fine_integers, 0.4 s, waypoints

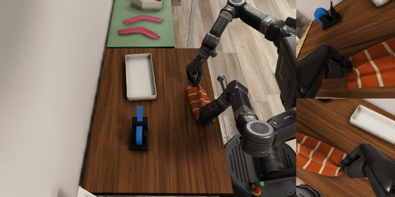R 476 -122 35, -23 30 -93, 97 20 -17, 0, tips 16 43 124, 25 47 125, 6 48 125, -10 43 56, -22 42 51. L 451 107 15, 3 -9 -100, -94 -35 0, 0, tips 16 -40 125, 25 -49 125, 6 -47 124, -10 -40 58, -21 -40 53. Base. Camera 664 954 1078, 4 -68 -74, -100 -5 -1
47571,-12209,3489,-17805,-21092,-1236,0,1557,4257,12421,2497,4750,12485,580,4778,12509,-996,4319,5598,-2207,4207,5084,45078,10675,1544,25399,-17536,1127,0,1569,-4035,12542,2505,-4906,12533,611,-4698,12425,-972,-4020,5827,-2140,-4025,5277,0,0,0

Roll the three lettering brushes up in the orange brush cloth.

47593,-12201,3479,-17797,-21091,-1235,0,2210,8523,9660,1558,2662,11354,327,2635,11018,-1020,4266,5565,-2173,4212,5087,45228,10579,1743,24715,-17843,999,0,2167,-8752,9573,1524,-2603,11268,325,-2836,11161,-1066,-4214,5610,-2156,-4177,5099,19,20,5
